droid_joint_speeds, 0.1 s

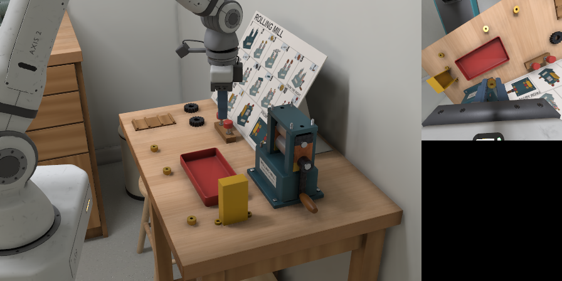R joints -34 23 107 0 50 -139, 473 281 1018, 0 0 -100, 11 99 0, 18. Torso joints 528. Base. Camera 397 -794 1551, 4 87 -49, 100 -6 -3

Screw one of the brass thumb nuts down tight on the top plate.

[0.28, 0.09, -0.56, -0.01, 0.49, -0.42, 1.00, 0.000, 0.000, 0.000, 0.00]
